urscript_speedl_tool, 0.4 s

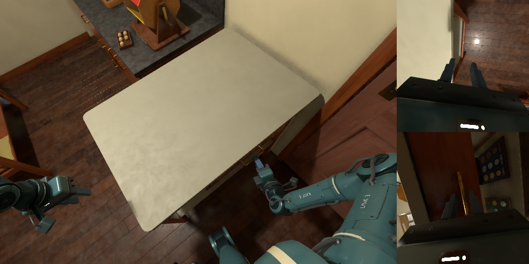R 176 778 226, -18 48 86, 32 86 -41, 28. L -405 548 67, 14 99 9, -87 17 -46, 36. Base. Camera 1505, -8 90 43, 100 9 0

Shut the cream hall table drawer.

speedl(in_tool([0.030, 0.015, -0.114, -0.01, 0.00, 0.00]), a=5) # right
rq_move(138) # right
speedl(in_tool([0.000, 0.000, 0.000, 0.00, 0.00, 0.00]), a=5) # left
rq_move(137) # left
set_base([0.000, 0.000, 0.000])
